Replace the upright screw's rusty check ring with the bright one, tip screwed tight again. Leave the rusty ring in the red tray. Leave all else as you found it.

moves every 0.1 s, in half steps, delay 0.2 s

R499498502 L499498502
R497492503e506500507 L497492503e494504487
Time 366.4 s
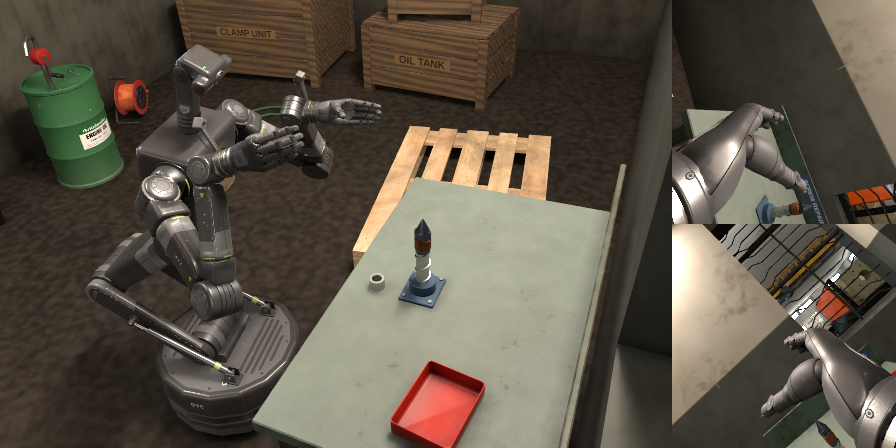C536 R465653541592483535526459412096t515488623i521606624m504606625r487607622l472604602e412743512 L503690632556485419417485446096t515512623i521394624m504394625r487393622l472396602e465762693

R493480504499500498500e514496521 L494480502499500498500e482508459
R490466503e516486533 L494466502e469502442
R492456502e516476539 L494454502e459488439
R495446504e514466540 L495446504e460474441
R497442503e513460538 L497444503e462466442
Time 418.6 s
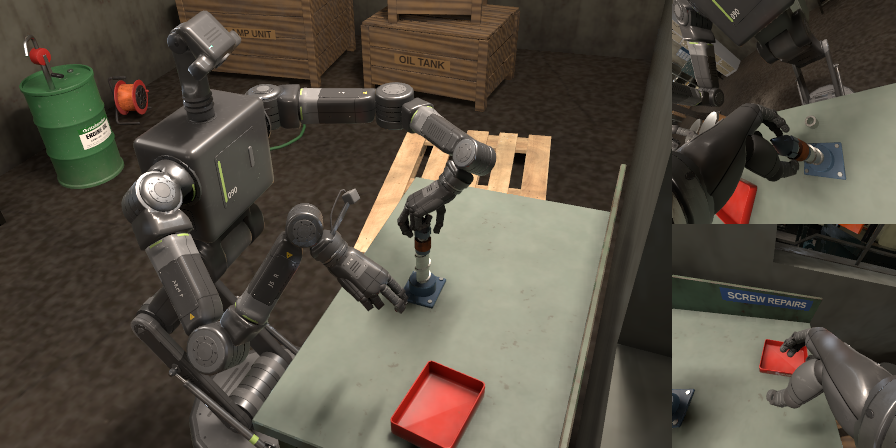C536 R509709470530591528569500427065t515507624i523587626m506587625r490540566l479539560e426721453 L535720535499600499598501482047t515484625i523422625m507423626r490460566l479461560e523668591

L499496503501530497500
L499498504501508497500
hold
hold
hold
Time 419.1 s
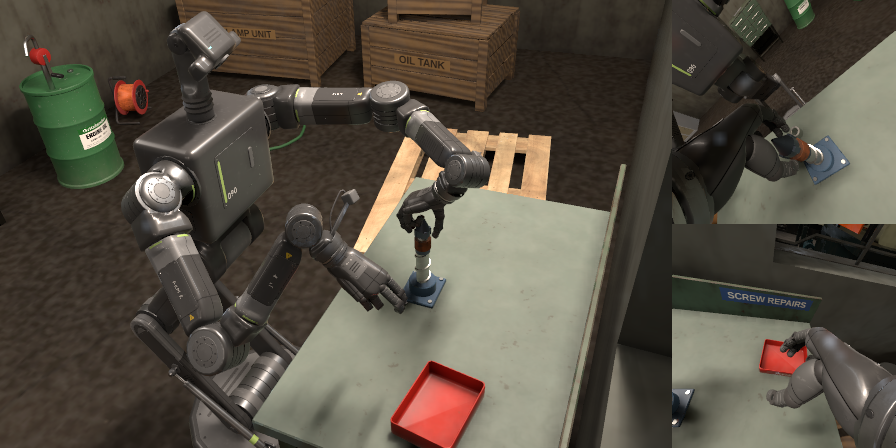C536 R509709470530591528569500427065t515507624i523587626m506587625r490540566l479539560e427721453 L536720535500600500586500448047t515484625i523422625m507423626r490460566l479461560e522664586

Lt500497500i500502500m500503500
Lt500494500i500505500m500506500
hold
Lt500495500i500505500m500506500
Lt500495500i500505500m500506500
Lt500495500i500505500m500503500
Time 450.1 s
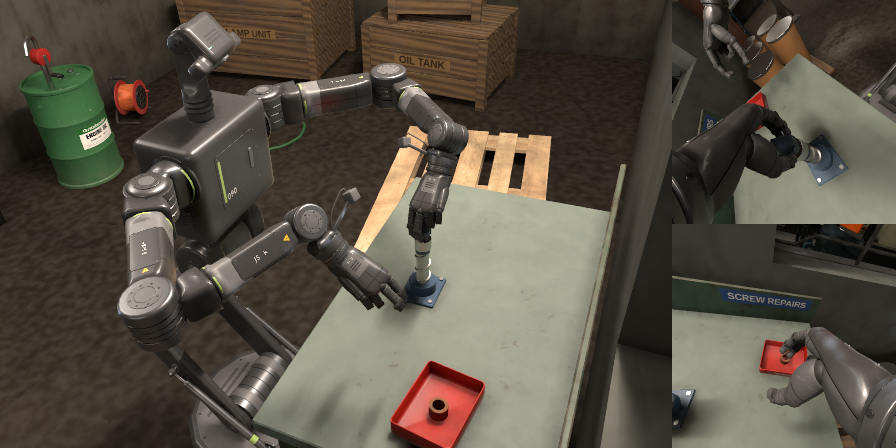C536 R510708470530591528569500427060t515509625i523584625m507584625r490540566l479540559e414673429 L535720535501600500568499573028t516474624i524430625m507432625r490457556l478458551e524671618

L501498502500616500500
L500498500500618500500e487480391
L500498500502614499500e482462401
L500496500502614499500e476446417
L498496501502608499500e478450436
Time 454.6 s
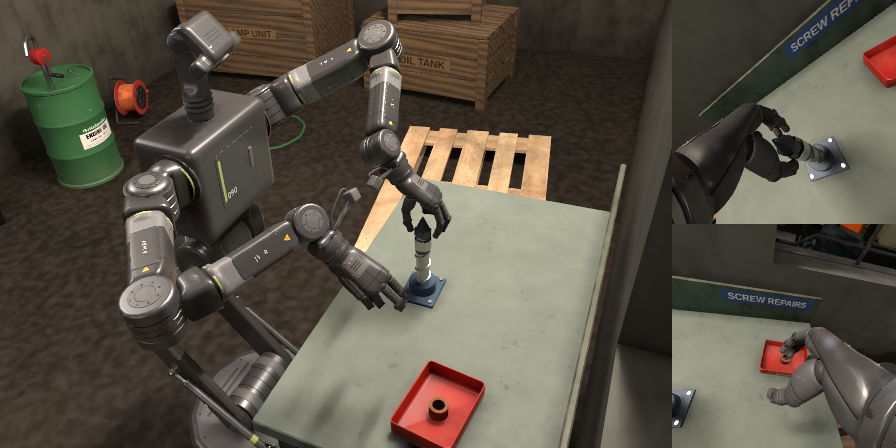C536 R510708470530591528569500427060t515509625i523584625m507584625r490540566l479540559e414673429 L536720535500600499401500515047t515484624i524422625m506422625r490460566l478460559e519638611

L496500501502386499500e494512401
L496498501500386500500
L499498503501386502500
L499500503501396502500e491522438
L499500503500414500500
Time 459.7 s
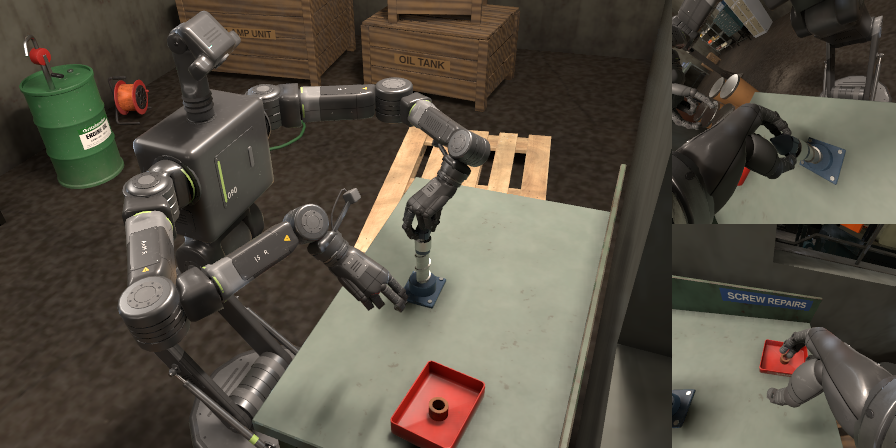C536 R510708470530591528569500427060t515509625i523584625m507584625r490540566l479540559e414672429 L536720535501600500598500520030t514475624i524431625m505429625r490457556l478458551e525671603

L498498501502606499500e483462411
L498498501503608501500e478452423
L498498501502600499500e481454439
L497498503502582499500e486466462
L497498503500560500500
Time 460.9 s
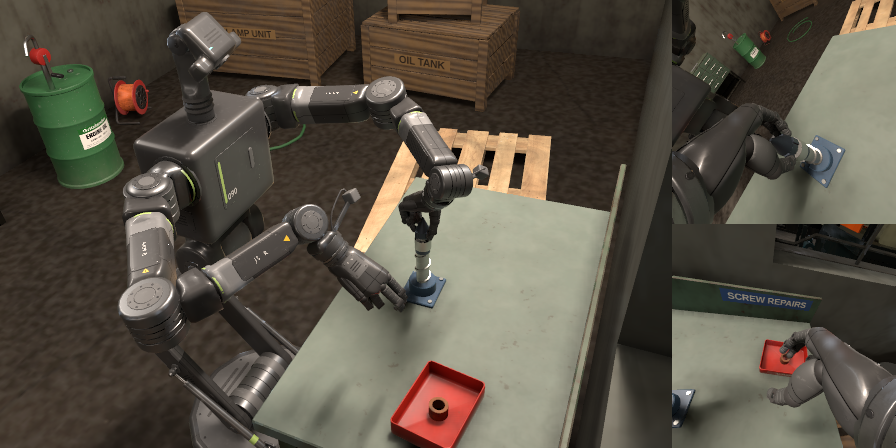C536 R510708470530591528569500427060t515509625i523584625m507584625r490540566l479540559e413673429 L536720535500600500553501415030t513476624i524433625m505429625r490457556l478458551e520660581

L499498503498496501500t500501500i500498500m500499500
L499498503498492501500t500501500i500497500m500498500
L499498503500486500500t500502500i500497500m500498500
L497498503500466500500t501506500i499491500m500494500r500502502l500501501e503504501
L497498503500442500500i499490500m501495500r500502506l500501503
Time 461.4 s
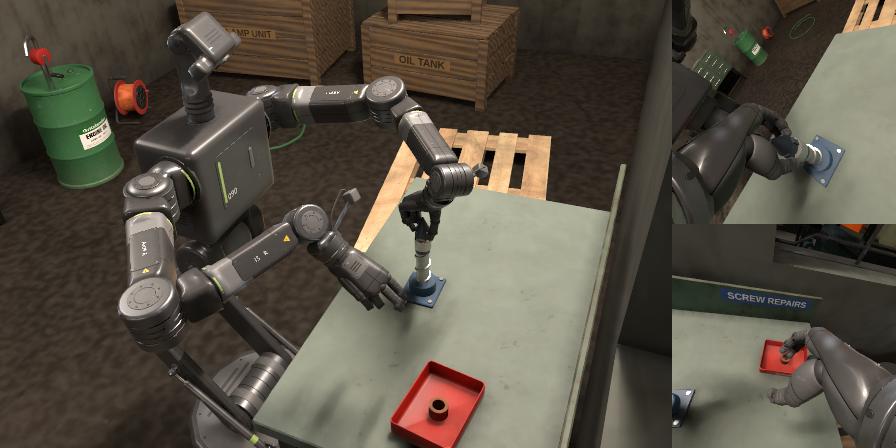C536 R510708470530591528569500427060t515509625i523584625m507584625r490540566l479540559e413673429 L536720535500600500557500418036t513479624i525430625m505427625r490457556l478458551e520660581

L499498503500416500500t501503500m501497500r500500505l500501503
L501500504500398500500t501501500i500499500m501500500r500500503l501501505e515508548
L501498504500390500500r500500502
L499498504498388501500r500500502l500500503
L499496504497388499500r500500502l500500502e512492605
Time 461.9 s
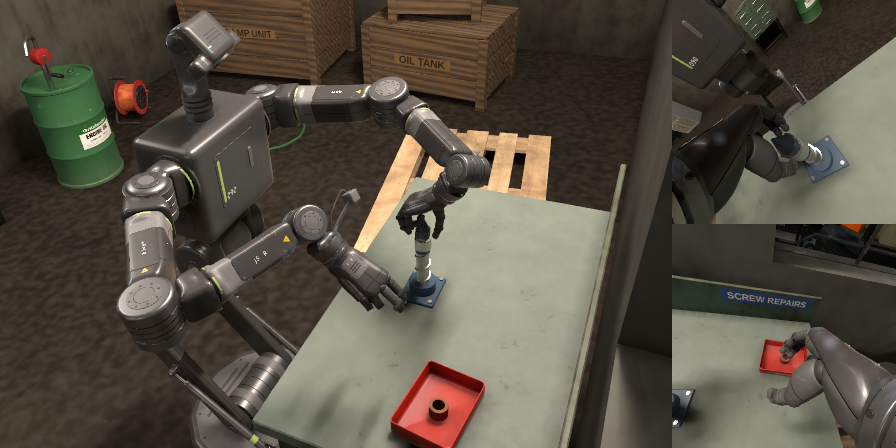C536 R510708470530591528569500427060t515509625i523584625m507584625r490540566l479540559e413673429 L536721535500600501596500472048t514484624i524421625m506422625r490459561l478460556e523662592

L499496504497386499500r500500502
L499496503498386501500r500500502e497480610
L497498503498388501500l501500501
L498496501499390498500r500501501e482466589
L496498501499394498500r500501501l500501501e478454570
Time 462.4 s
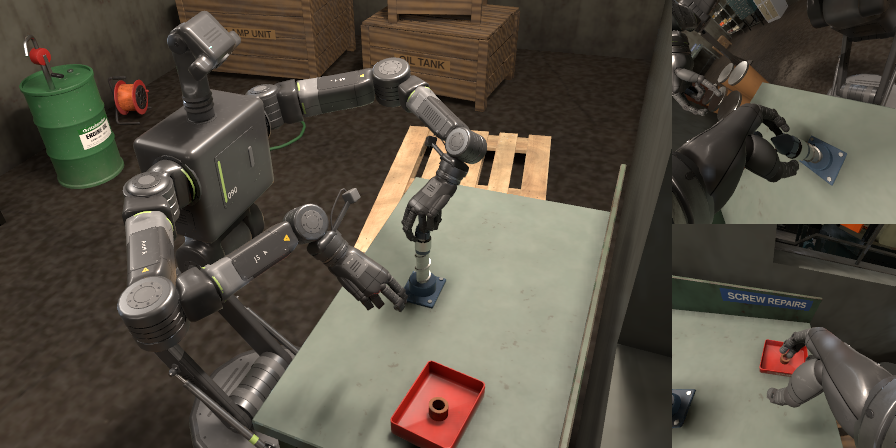C536 R510708470530591528569500427060t515509625i523584625m507584625r490540566l479540559e413672429 L536721535500600501573500568047t515484624i524422625m506422625r490459565l478460559e523658619

L496498501497406499500e476440545
L496496501497422499500
L498498501498430501500e475414487
L497498499498440501500l501500500
L497496499500452500500
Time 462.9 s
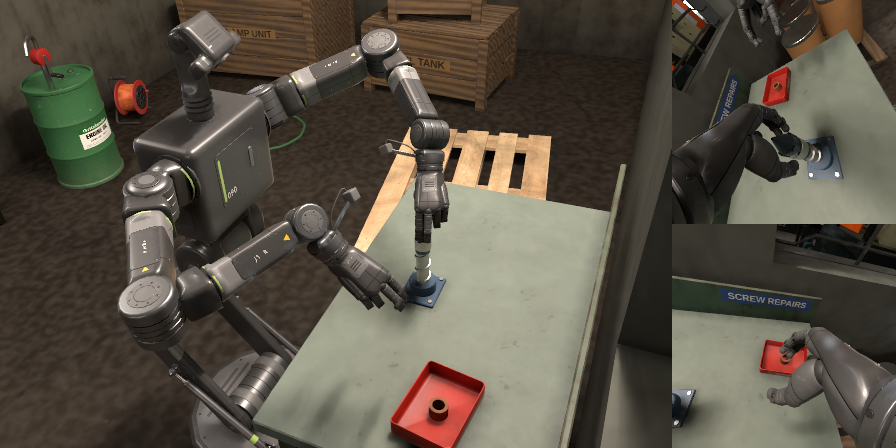C536 R510708470530591528569500427060t515509625i523584625m507584625r490540566l479540559e413672429 L536721535500600501497499600047t515484624i524422625m506422625r490460566l478461560e517641628

L498496501500458500500e472430452
L499496503500460500500e482460470
L497498503500462500500e495490489
L498498501500460500500e504510501
L498500501500444500500e520538510
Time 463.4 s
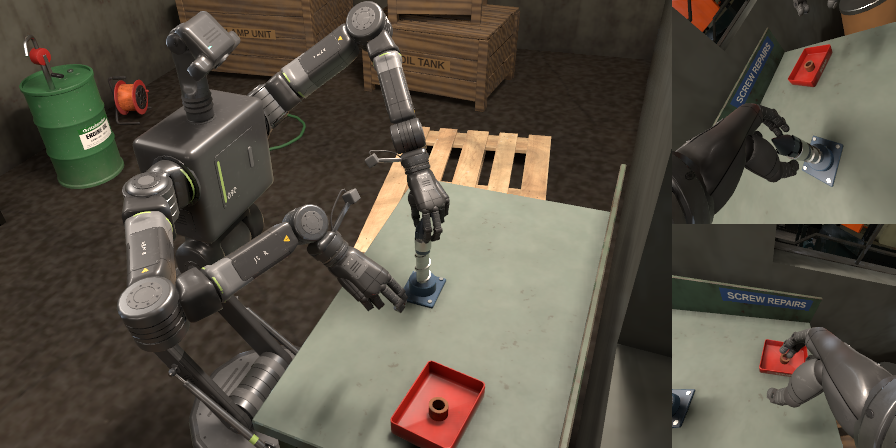C536 R510708470530591528569500427060t515509625i523584625m507584625r490540566l479540559e414673429 L536720535500600500457500590047t515484624i524422625m506422625r490460566l479461560e512627619

L500498500500424500500e531560507
L502496499499406498500e536568489
L501498502499396498500e529550451
L499498503500388500500
L498496501500388500500e501496397
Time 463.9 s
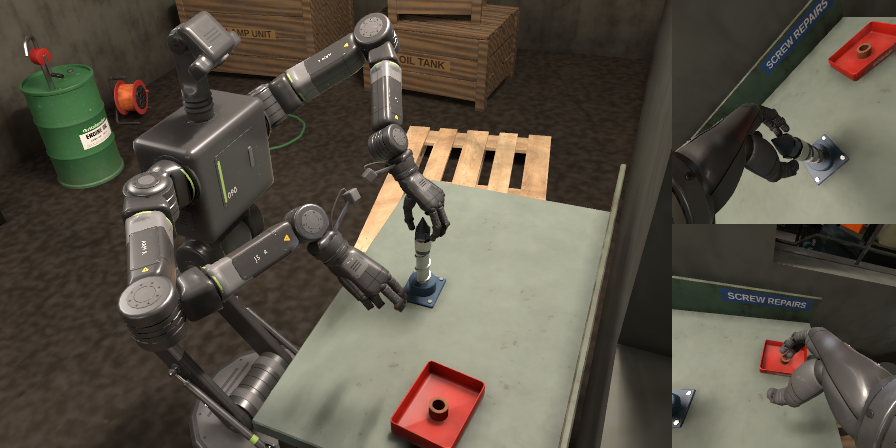C536 R510708470530591528569500427060t515509625i523584625m507584625r490540566l479540559e414673429 L536721535500600500411500546047t515484624i524422625m506422625r490460566l479461560e519640617

L496498499500386500500
L496498501502386499500
L497500503503386501500e490514409
L499500503501386502500e486512416
L498498501500394500500
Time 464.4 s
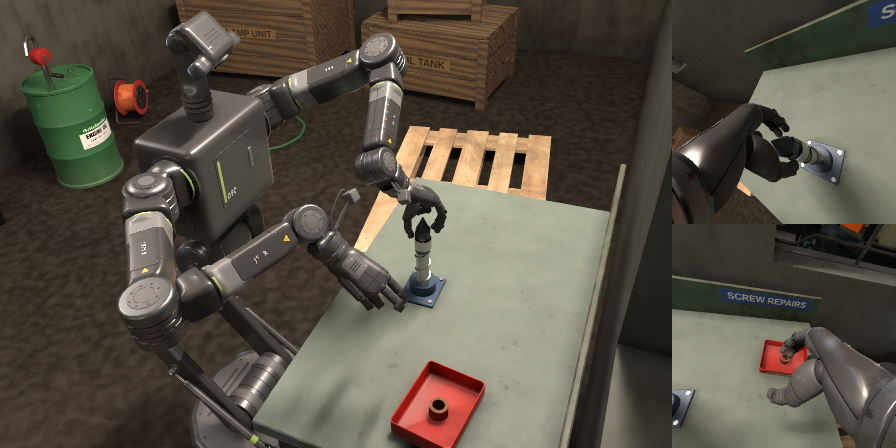C536 R509708470530591528569500427060t515509625i523584625m507584625r490540566l479540559e414673429 L536720535500600499415500448047t515484624i524422625m506422625r490460566l479461560e518641592

L499498503500412500500
L499498503500438500500
L499498503500468500500
hold
hold
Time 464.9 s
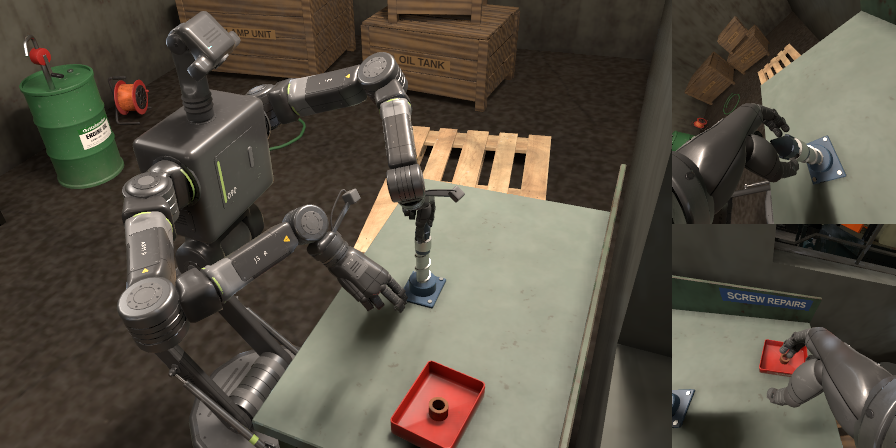C536 R510708470530591528569500427060t515509625i523584625m507584625r490540566l479540559e413672429 L536720535500600500476500403047t515484624i524422625m506422625r490460566l479461560e517647582

Lt500498500i500501500m500502500
Lt500495500i500505500m500505500
L501498504500500500500m500505500
Lt500495500i500504500m500505500
L499498503t500496500i500504500m500505500
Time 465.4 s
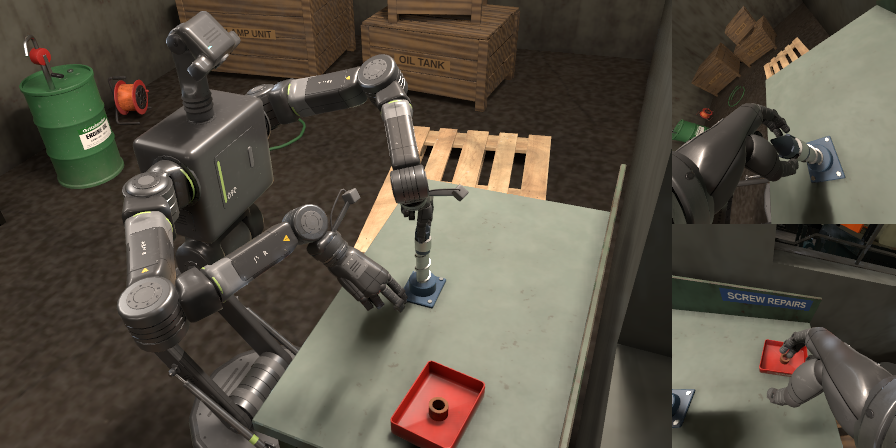C536 R510708470530591528569500427060t515509625i523584625m507584625r490540566l479540559e413672429 L536720535500600500477500403040t515481624i524426625m506426625r490460566l479461560e517647582

Lt500496500i500504500m500505500
Lt500496500i500504500m500505500
R499498503 Lt500499500i500504500m500500499
L499498503t501495499i500501500m500503499
Lt501486497i499505499m500507498r500499498l500500498
L499498503500502500500t502481495i499507498m499510497r500500497
L499498504500522500500t501483495i499508498r500500497l501500497
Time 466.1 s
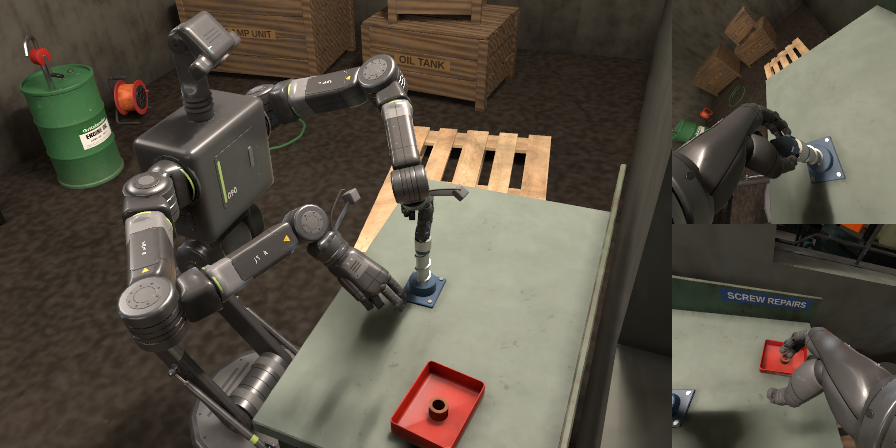C536 R510708470530591528569500427060t515509625i523584625m507584625r490540566l479540559e413673429 L536720535500600500477500403031t515476624i524430625m507431625r490460566l479461560e517647582

L499498504500548500500t501484496r500500497e498480515
L499498504500574500500t500486497m500508498r500500497l501499497
L499496504500594500500r500500497
L499498504498602501500m500507498r500500497l500500498e505470561
L499498504498606501500t500482495m500508497r500499497l500500498
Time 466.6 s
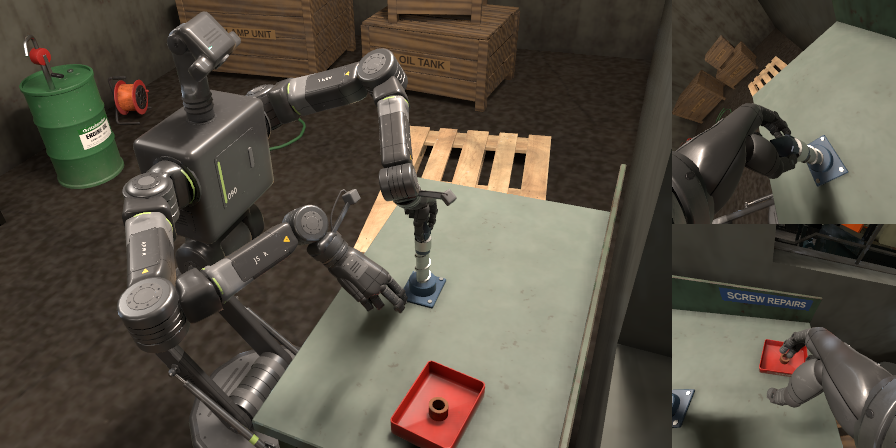C536 R509708469530591528569500427060t515509625i523584625m507584625r490540566l479540559e413673429 L536720535500600500440500420029t516476624i524431625m506433625r490460561l479461555e518642588

L499498504500608500500t500480494i499509498l500500498
L499498504500606500500t500478494i499510498m499509497r500499498l500499498e505492591
L499498504500604500500t499478494
L500498506500604500500r499499499l500499499e499508599
L500498506498606501500m500510496l500499499
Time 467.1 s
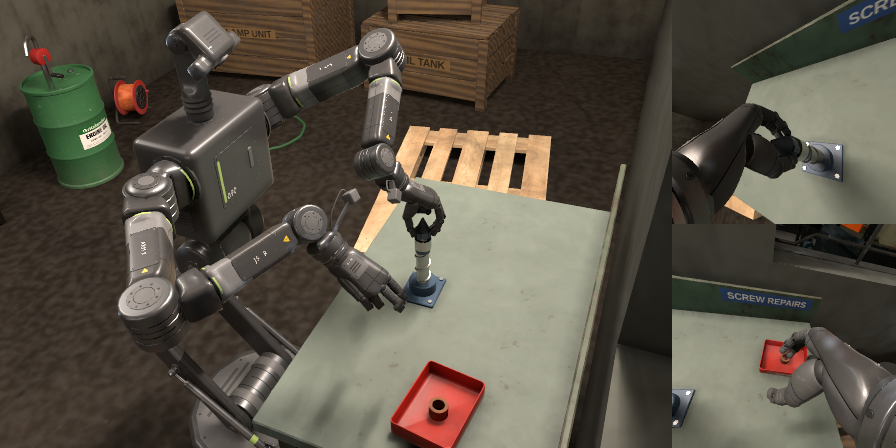C536 R509708470530591528569500427060t515509625i523584625m507584625r490540566l479540559e413673429 L536720535499600500400499503028t517475624i524431625m506433625r490459557l479460552e519638609

L502498506498602501500e491510585
L502498506498588501500t498479494i499511497r500499499l500499499
L502498506500572500500e489490533
L502498506500562500500
L503498503500556500500e503522518
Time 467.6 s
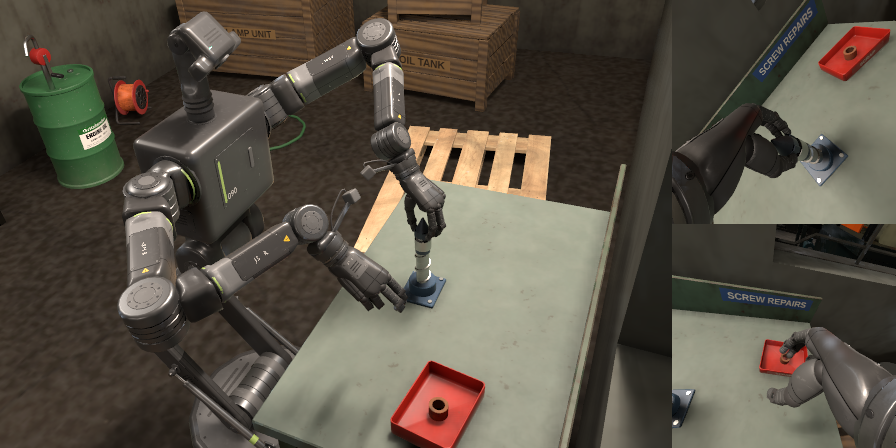C536 R510708470530591528569500427060t515509625i523584625m507584625r490540566l479540559e413673429 L535721535500600500439499579028t516474624i524430625m507432625r490458556l478458551e517640627

L503498503498558501500e512558532
L504498505498558501500e517582528
L504498505499560503500e517594522
Re500504500 L503498503501568502500e518598503
L503498503501580502500e517594482
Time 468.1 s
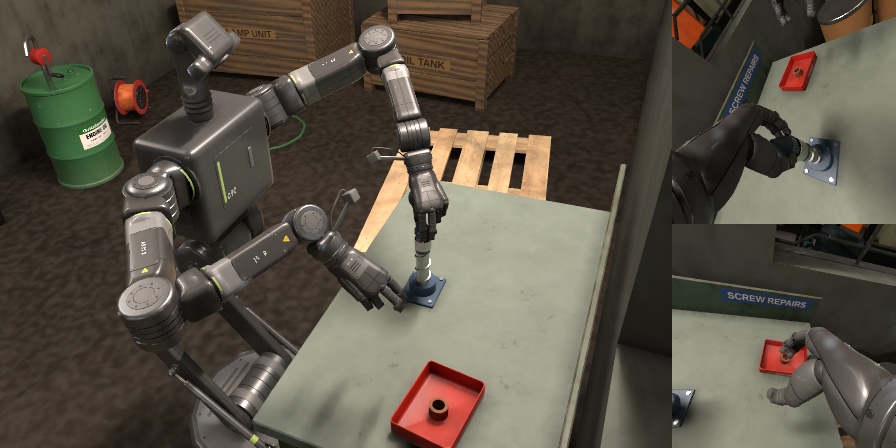C536 R510708470530591528569500427060t515509625i523584625m507584625r490540566l479540559e413673429 L535721535501600500488500599028t516474624i524430625m507432625r490457556l478458551e520654633

L504498505501590502500
L504498505499598503500
L503498503501604502500t498481494
L503498501501604502500e513512400
L503498501501606502500
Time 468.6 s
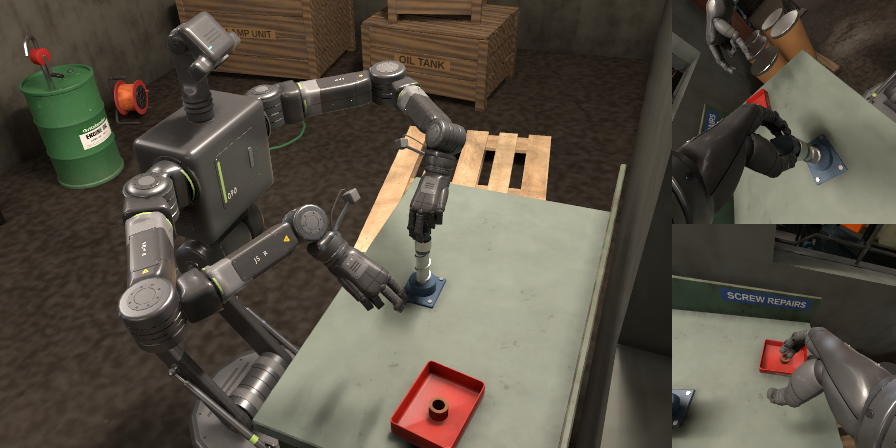C536 R509708470530591528569500427060t515509625i523584625m507584625r490540566l479540559e414673429 L535721535500600500562500578028t516474624i524430625m507431625r490457556l478458551e524670620

L503498501500606500500e501490389
L501498502500606500500
L501498502502606499500e487484404
L500498500502606499500e483470407
L500498500502606499500e480458422
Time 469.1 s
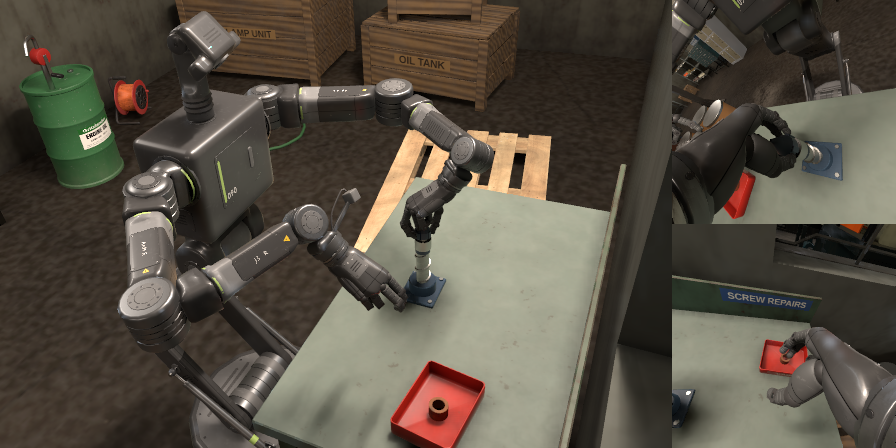C536 R510708470530591528569500427060t515509625i523584625m507584625r490540566l479540559e414673429 L536721535500600499600500494028t514474624i524430625m507431625r490457556l478458551e524669594

L499498503502600499500e482458441
L499496503503584501500
L499496503501564502500t501482495i499510498m499511497e490478476
L499496503500534500500t501484496i499508498m499509497r500499500
Lt501486497i499507499m500508498
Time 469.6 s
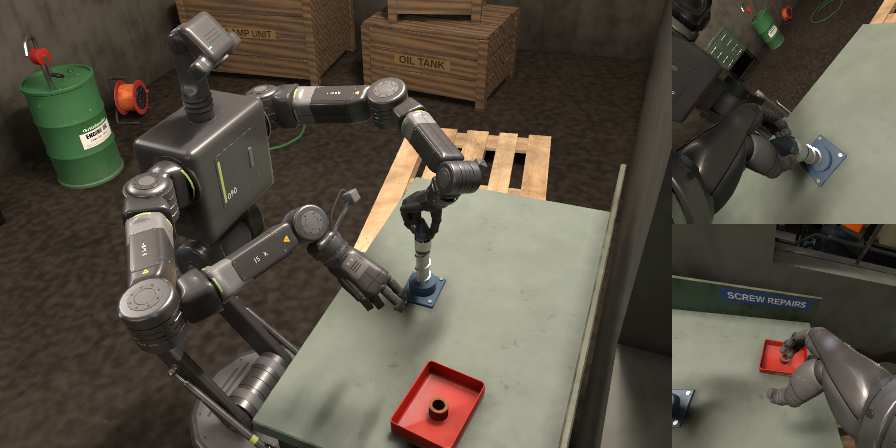C536 R510708469530591528569500427060t515509625i523584625m507584625r490540566l479540559e413673429 L536721535500600500560500420028t513475624i524431625m507432625r490457556l478458551e520660582

Li499507498m500508497
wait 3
L498496501
hold
hold
L496496501500498500500t501487497
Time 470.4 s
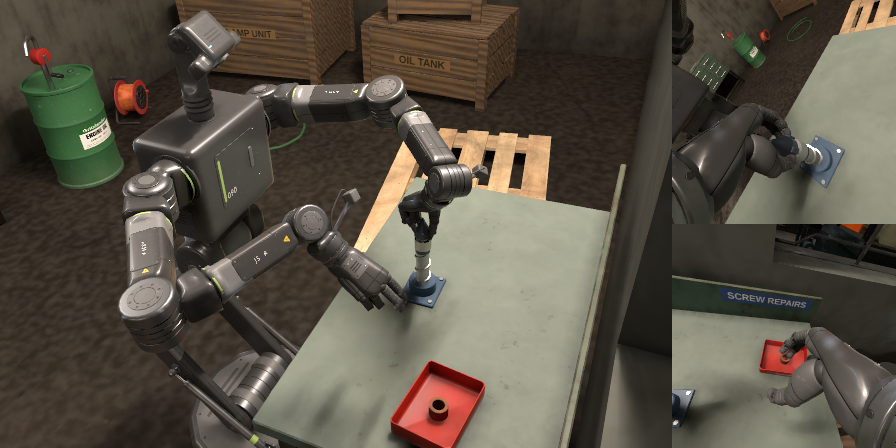C536 R510708470530591528569500427060t515509625i523584625m507584625r490540566l479540559e413673429 L536721535500600500553500415029t514475624i524431625m507432625r490457556l478458551e520659581

Lt500494499i500503499m500503499
L499496503500498500500t500501500i500499500m500499500
L499496503500496500500t500501500m500499500
L499498503500492500500t500502500i500498500m500498500
L499498503500486500500t500502500i500498500m500498500
L499498503500466500500t500505500i500495500m500495500
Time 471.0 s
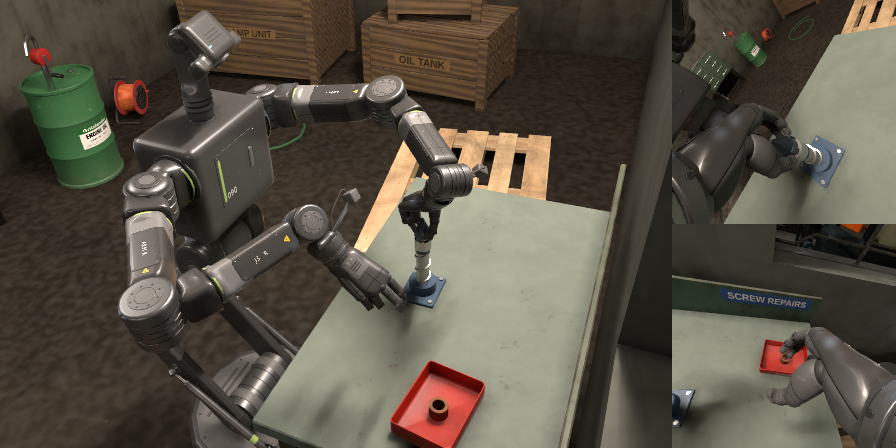C536 R510708470530591528569500427060t515509625i523584625m507584625r490540566l479540559e413673429 L536720535500600500555500416032t514477625i524429625m507430626r490457556l478458551e520659581

L499498503498442501500t501507500i500493500m499492499r500500503l500501501
L499500503498416501500i500496500r500501504l501502505e511510530
L499498504500398500500t501503500m500497500r500503507l501503505
L499498504500390500500r500502504l501501506
L499498504500386500500m500501500e516500591
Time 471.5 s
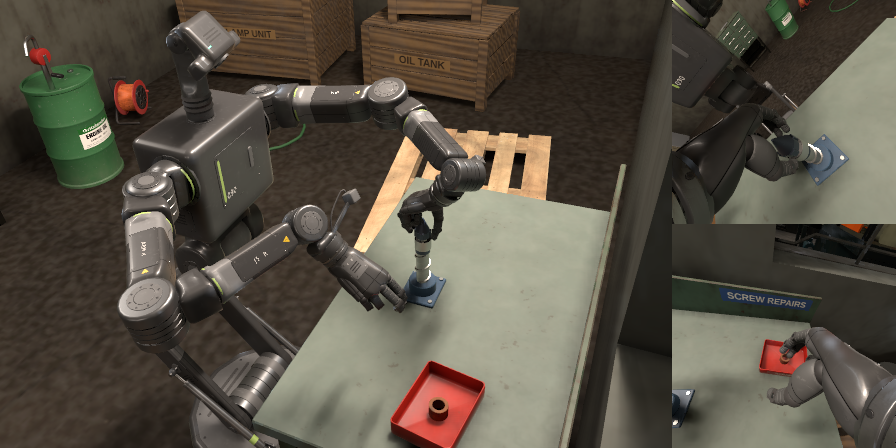C536 R510708469530591528569500427060t515509625i523584625m507584625r490540566l479540559e413673429 L536721535500600500588500453047t515484625i524423625m506421625r490457559l478460554e522662588

L499498504500386500500r500500502l500500503
L499498503498388501500e504486608
L499498503497388499500r500500502
L497496503499388498500i500499500r500500502
L497498503499388498500e481466594
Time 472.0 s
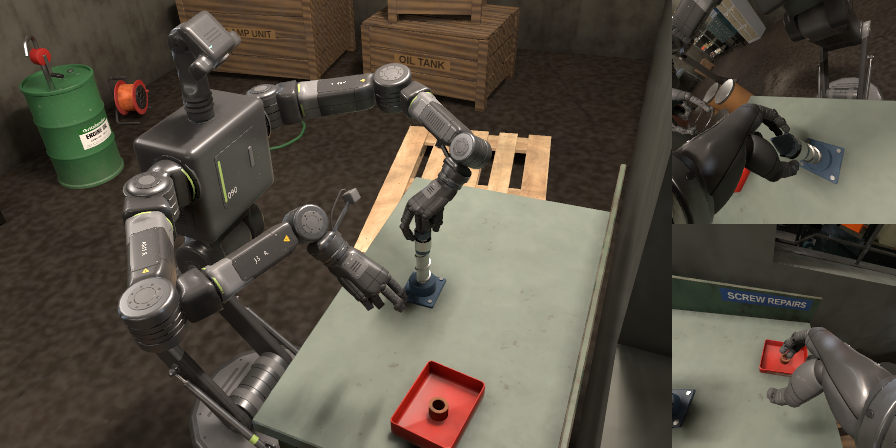C536 R510708470530591528569500427060t515509625i523584625m507584625r490540566l479540559e413673429 L536721535500600501586500551047t515484625i524423625m506422625r490459564l478461559e524660614

L498496501497394499500r500501501
L496498501497408499500e476440545
L496496499497422499500
L497498499498428501500e475412487
L497498499498438501500
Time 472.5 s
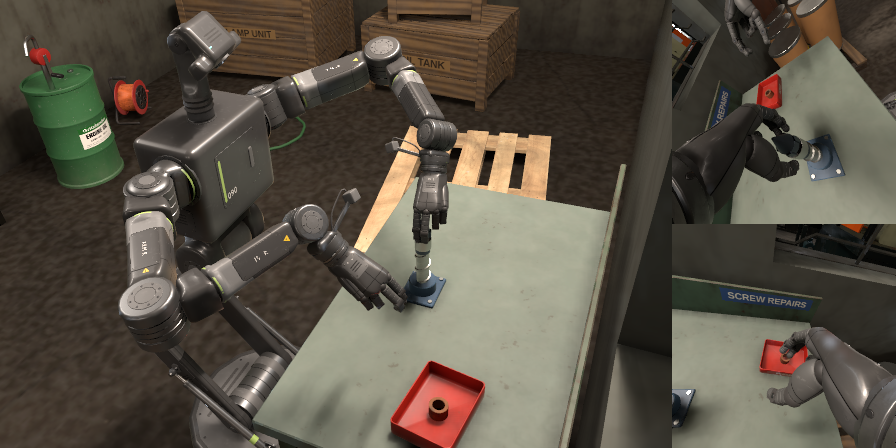C536 R510708470530591528569500427060t515509625i523584625m507584625r490540566l479540559e413673429 L536721535500600501510499599048t515484625i524422625m506422625r490460566l478461559e519647629

L498496501500450500500
L497498503500458500500e472430452
L497498503500460500500e482460468
L498498501500460500500e496490487
L500498500500458500500e508514504
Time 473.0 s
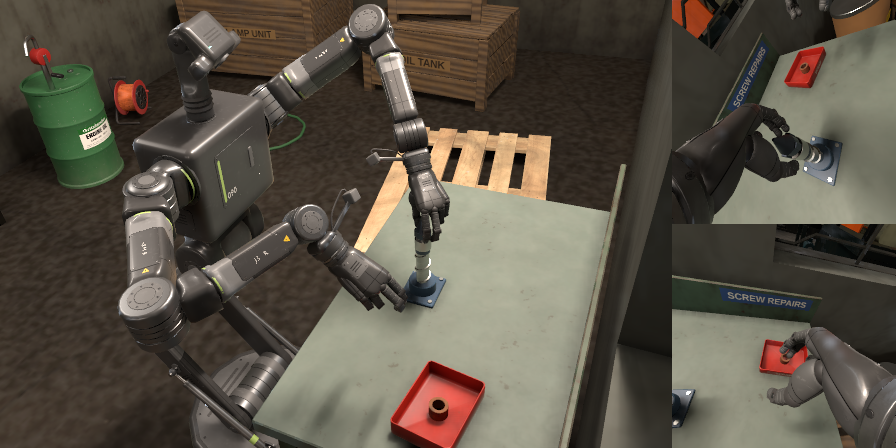C536 R510708470530591528569500427060t515509625i523584625m507584625r490540566l479540559e414673429 L536721535500600500463500593048t515484625i524422625m506422625r490460566l478461559e512627620

L498500501500438500500e523544514
L501498502500416500500e533564504
L503494501499400498500e535566479
L500496500499392498500
L497498499500388500500
